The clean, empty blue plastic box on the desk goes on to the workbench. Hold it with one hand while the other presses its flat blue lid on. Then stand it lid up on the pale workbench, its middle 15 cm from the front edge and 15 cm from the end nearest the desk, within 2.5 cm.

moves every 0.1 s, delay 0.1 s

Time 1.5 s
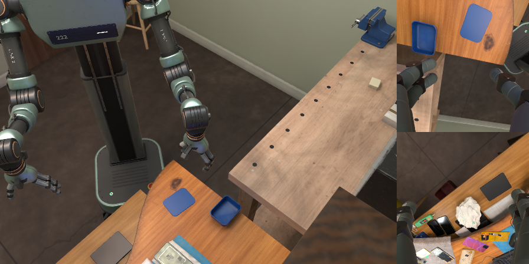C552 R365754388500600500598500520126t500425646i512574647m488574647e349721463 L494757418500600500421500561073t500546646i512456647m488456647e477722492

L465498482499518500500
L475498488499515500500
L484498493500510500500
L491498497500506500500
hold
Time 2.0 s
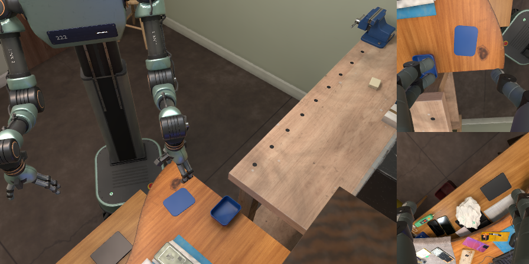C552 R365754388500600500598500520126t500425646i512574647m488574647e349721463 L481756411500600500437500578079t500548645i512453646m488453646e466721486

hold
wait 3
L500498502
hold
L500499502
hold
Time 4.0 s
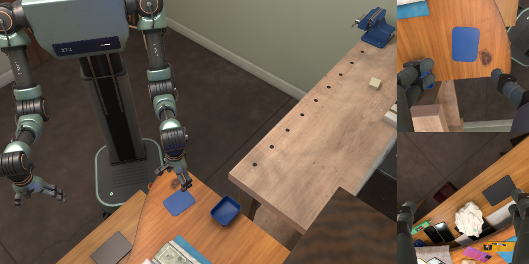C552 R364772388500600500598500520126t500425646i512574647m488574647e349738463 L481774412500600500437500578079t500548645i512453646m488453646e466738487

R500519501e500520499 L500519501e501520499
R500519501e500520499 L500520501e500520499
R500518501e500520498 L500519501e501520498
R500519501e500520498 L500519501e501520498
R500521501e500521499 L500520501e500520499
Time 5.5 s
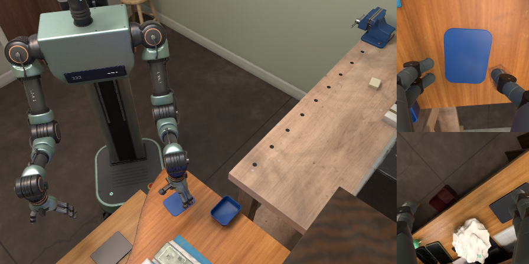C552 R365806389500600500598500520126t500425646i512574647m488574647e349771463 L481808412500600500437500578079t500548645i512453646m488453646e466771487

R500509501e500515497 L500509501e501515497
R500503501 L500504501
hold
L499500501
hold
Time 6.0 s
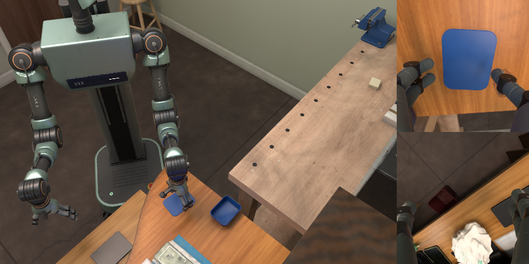C552 R365808388500600500598500520126t500425646i512574647m488574647e349775462 L481810412500600500437500578079t500548645i512453646m488453646e466775486

hold
L500503503
L500507506
L500513506
L500517504
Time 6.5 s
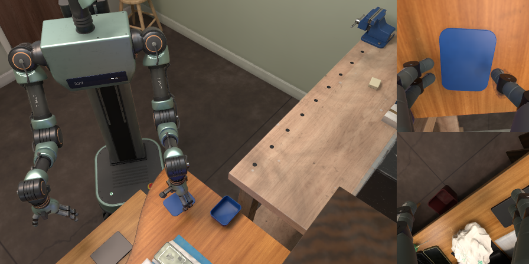C552 R365808389500600500598500520126t500425646i512574647m488574647e349775463 L481814413500600500437500578079t500548645i512453646m488453646e466776488

L500516502
L500511501
L500505501
hold
hold
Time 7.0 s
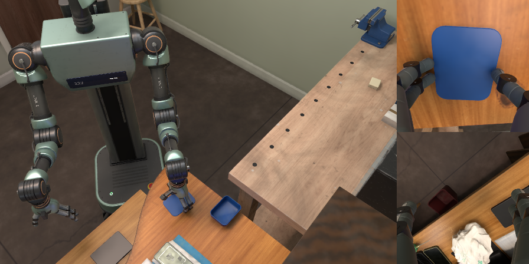C552 R364808389500600500598500520126t500425646i512574647m488574647e349775463 L481818413500600500437500578079t500548645i512453646m488453646e465777490

Lt500499500i500505500m500505500
Li500512500m500512500
Li500513500m500513500
Li500512500m500512500
Lt500495500i500501500m500501500
Lt500488500i500503500m500503500
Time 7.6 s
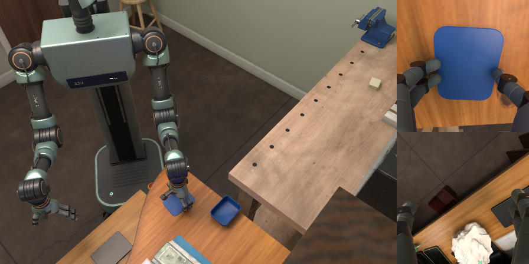C552 R364808389500600500598500520126t500425646i512574647m488574647e349775462 L481818413500600500437501578068t500548645i512463646m488463646e465777490

Lt500487500i500503500m500504500
Lt500488500i500506500m500506500
Lt500489499i500507499m500508499
Lt500488499i500508499
Li500509499m500509499
Lt500486499
hold
Lt500485498i500510499m500510499
L500499501
L500494501
L501485501500499500500
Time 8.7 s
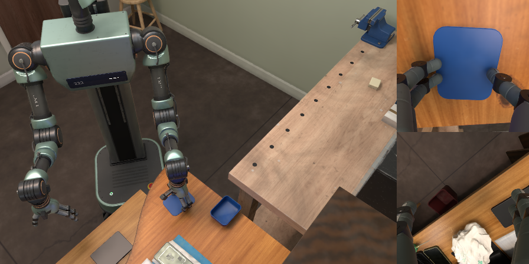C552 R365808388500600500598500520126t500425646i512574647m488574647e349775462 L481817413500600500437500578062t500542645i512463647m488463647e465777489

L504477500499498500500
L515472499496497500500
L527472498495496500500
L541480495499496500500
L550490493504496501500
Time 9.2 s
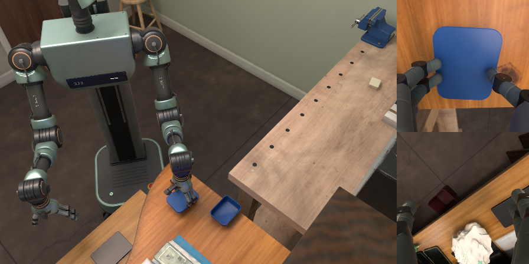C552 R364808389500600500598500520126t500425646i512574647m488574647e349775463 L492805412500600496433503574062t500542645i512463647m488463647e476774487

R500500500 L553497492504496501500
L552498493502496500500
L542498495500496500500
L533497497500496500500
L523498498500497499500
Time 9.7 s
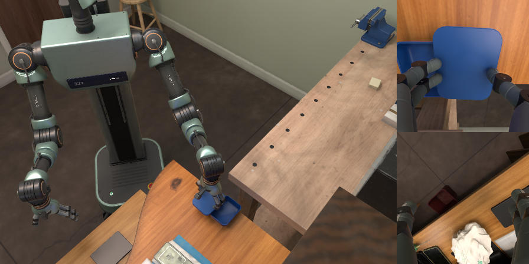C552 R365808388500600500598500520126t500425646i512574647m488574647e349775463 L517805408499600501428499569062t500542645i512463647m488463647e491763481

L514498499499498499500
L505499500
hold
hold
hold
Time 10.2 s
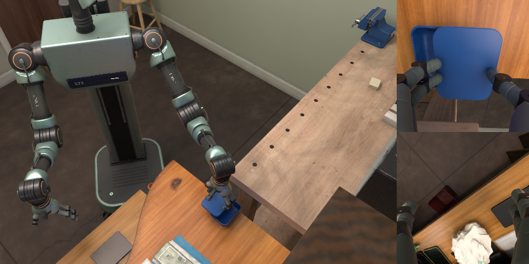C552 R365808388500600500598500520126t500425646i512574647m488574647e349775463 L521804407500600500427500568062t500542645i512463647m488463647e493761481

hold
hold
L498499500
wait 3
L502498498
L506499495
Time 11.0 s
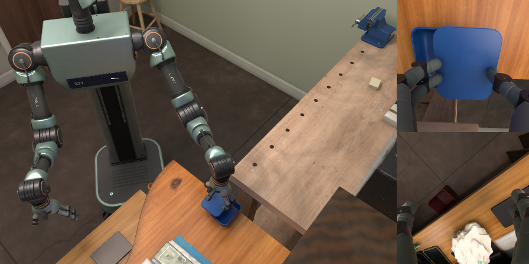C552 R365808388500600500598500520126t500425646i512574647m488574647e349775463 L520805407500600500427500568062t500542645i512463647m488463647e493761480

L511499491
L515500488
L515502487
L513505490500500499500
L507506495
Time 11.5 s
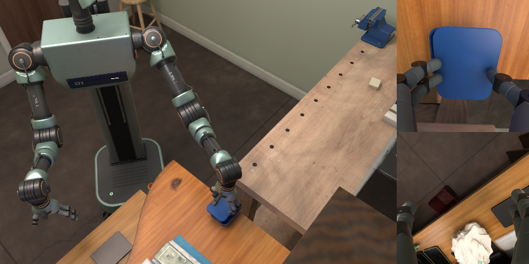C552 R365808388500600500598500520126t500425646i512574647m488574647e349775463 L527806401500600500426500568062t500542645i512463647m488463647e494752473

L502506499
L499505501
L499504501t500486498
Lt500491499i500506499m500506499
Lt500499500i500498500m500498500
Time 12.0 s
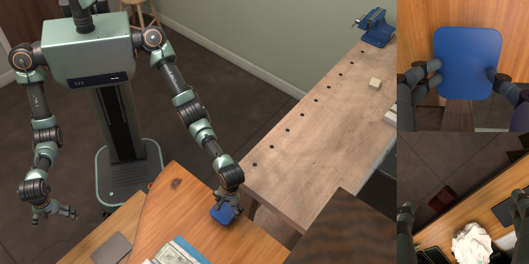C552 R365808388500600500598500520126t500425646i512574647m488574647e349775463 L529809400500600500427500568062t500542645i512463647m488463647e494751472

Lt500504500i500492500m500492500
Lt500506500i500491500m500491500
hold
Lt500503500i500497500
Lm500499500
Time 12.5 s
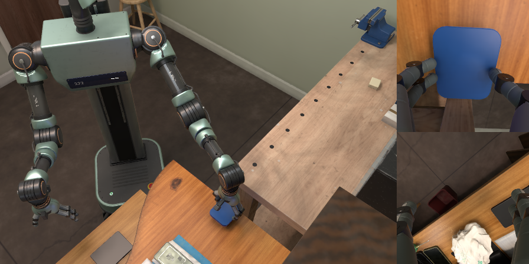C552 R365808388500600500598500520126t500425646i512574647m488574647e349775463 L528809400500600500427500568075t500547645i512455647m488454647e494751472

L499498501
L499495501
L499492501500501500500t500504500i500496500m500496500
L499490502500505500500t500512500i500487500m500487500
L499489502500512500500t500520500i500479500m500479500
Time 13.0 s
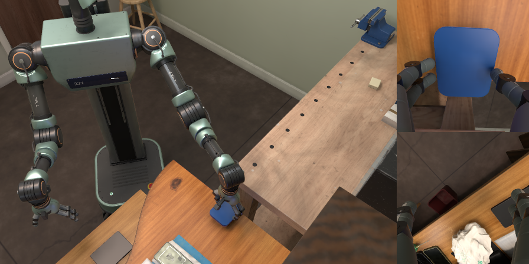C552 R365808388500600500598500520126t500425646i512574647m488574647e349775463 L528806400500600500430500572089t500553646i512448647m488448647e494751472

L499492501500525500500t500523500i500478500m500479500
L500497501500536500500t500517500
L500499501500545500500t500508500i500490499m500490499
L499499501500551500500t500505500
L499498501500553500500t500502500
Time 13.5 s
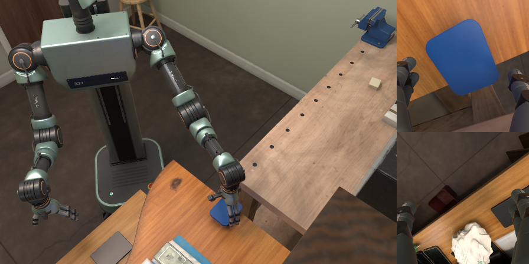C552 R365808388500600500598500520126t500425646i512574647m488574647e349775463 L529805400500600500490500599126t500574646i512427646m488427646e495751472

L499498502500547499500
L498499502498533494500
L497500503494518489500
L495499504492511487500
L495498504492509487500
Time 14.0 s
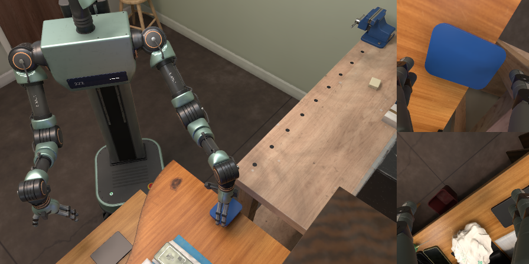C552 R365808388500600500598500520126t500425646i512574647m488574647e349775463 L528805400512599492542502591126t500575646i512426646m488426646e492760479

L496499503492509487500
L497500503492509487500
L497500503492509487500
L496500503492509487500
L496500503492509487500
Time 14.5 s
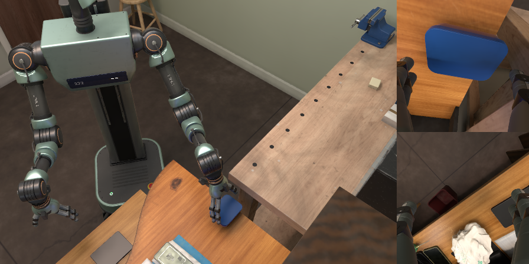C552 R365808388500600500598500520126t500425646i512574647m488574647e349775462 L527805401534590472559503581126t500575646i512426646m488426646e487772491

L497499503493508487500
L498499503494507489500
L498499503495506491500
L498499502497503495500
hold
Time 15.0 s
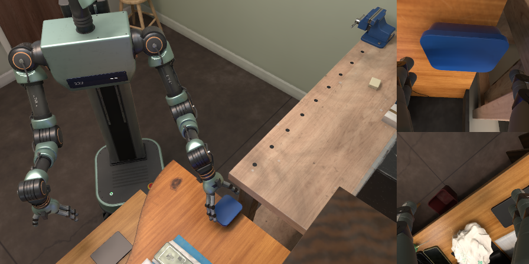C552 R365808388500600500598500520126t500425646i512574647m488574647e349775462 L526805402544581461567500574126t500575646i512426646m488426646e483778500

hold
hold
Rt500508500i500492500m500492500 L500504501
Rt500512500i500488500m500488500 L501510501
Rt500511500i500489500m500489500 L500517501
Rt500509499i500490499m500490499 L500521501
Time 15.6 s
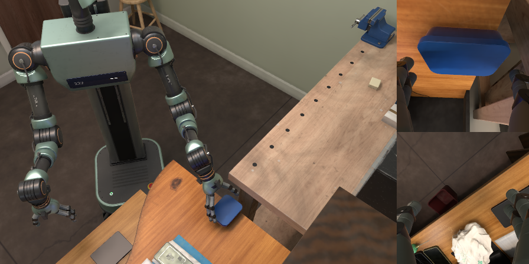C552 R365808388500600500598500520110t500436646i512563647m488563647e349775462 L526810402544581461567500574126t500575646i512426646m488426646e482778501

Rt500507500i500489500m500489500 L499519501
Rt500506500i500489500m500489500 L499514501
Rt500506500i500488500m500488500
Rt500507500i500496500m500496500 L500501501
Rt500507500i500496500m500496500
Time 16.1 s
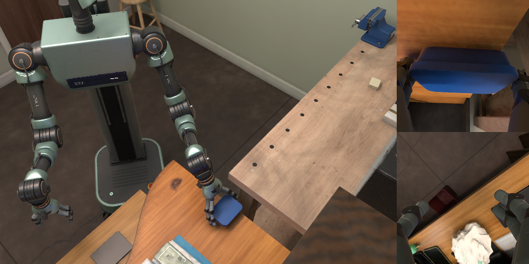C552 R365808388500600500598500520085t500446646i512548647m488548647e349775462 L526816402544581461567500574126t500575646i512426646m488426646e481779502

Rt500508500i500497500m500497500 Lt500492500i500509501m500509501
Rt500498500 Lt500488500i500513501m500513501
Rt500502500i500494500m500494500 Li500512500m500512500
Rt500503500i500499500m500499500 Lt500491499i500510499m500510499
Rt500504500i500498500m500498500 Lt500493499i500510499m500510499
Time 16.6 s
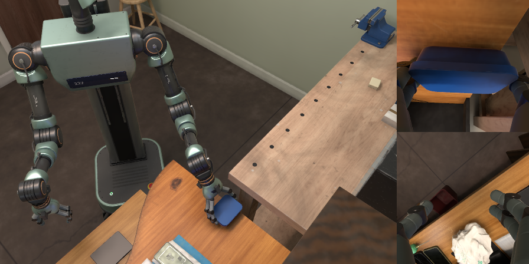C552 R365808388500600500598500520076t500450646i512544647m488544647e349775462 L526816402544581461567500574107t500564646i512440647m488439647e481779502

Ri500502500m500502500 Lt500504500i500499500m500499500
Rt500501500 Lt500500502i500500501m500501501
Lt500495503i500502501m500503501
Lt500492502i500505501m500505501
Lt500491501i500508501m500508501
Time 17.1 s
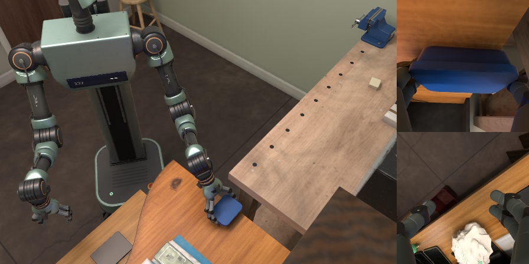C552 R365808388500600500598500520075t500453646i512545647m488545647e349775462 L526816402544581461567500574106t500563646i512441647m488439647e481779502

hold
Li500508501m500509501
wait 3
L499499501500501500500
R499498502
hold
hold
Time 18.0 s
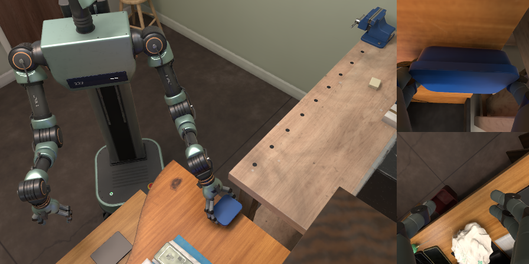C552 R364808389500600500598500520075t500453646i512545647m488545647e349775463 L526816402543581460568500574106t500564646i512441647m488440646e481779502

hold
R502497499500500499500t500504500i500495500m500495500 L500496501
R506495496501500497500 L499492501
R512491492501499494500t500504500 L498486499499502500500
R517487488502498492500t500504500i500495500m500495500 L495482498500505500500
R523483484502498492500t500504500i500495500m500495500 L490478498500510500500
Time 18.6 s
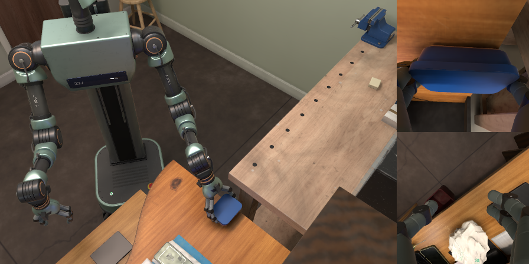C552 R369805385507600502597492521066t500457646i512541647m488541647e350772458 L525811401542581459570500571106t500564646i512441647m488440647e482779502

R529479482502499491500t500504500i500495500m500495500 L483476497500515500500
R533477482502499491500t500505500i500495500m500495500 L475476496500517500500
R533477483502498491500t500505500i500495500m500495500 L470477494500518500500
R534477485502498491500t500505500i500495500m500495500 L466478493500519500500
R535476487502499490500t500505500i500495500m500495500 L465479492500519500500
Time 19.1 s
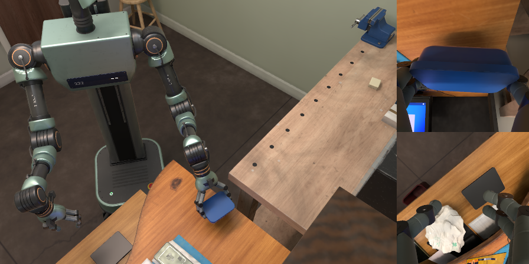C552 R385795376521597507595478523054t500463646i512534647m488534647e357760446 L513801399529581449587500550106t500564646i512441647m488440646e481779502

R536475491502499490500t500505500i500495500m500495500 L465480492499519500500
R537474494502499490500t500506500i500494500m500494500 L463481492499520500500
R538475498502498491500t500506500i500494500m500494500 L463483492500519500500
R537476501502498491500t500506500i500494500m500494500 L463485492500519500500
R537476505502499491500t500506500i500494500m500494500 L462487492500519500500
